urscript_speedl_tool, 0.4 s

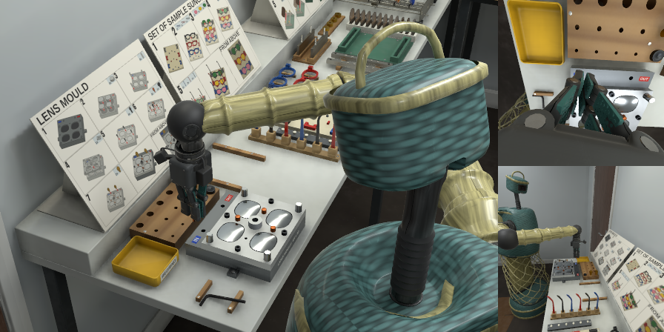R -129 993 1201, -1 100 0, 63 0 78, 4. Base. Camera 1115, 0 59 81, 100 1 0

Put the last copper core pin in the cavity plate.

speedl(in_tool([-0.194, 0.098, 0.003, 0.00, -0.01, -0.46]), a=5)
rq_move(255)
set_base([0.000, 0.000, 0.000])
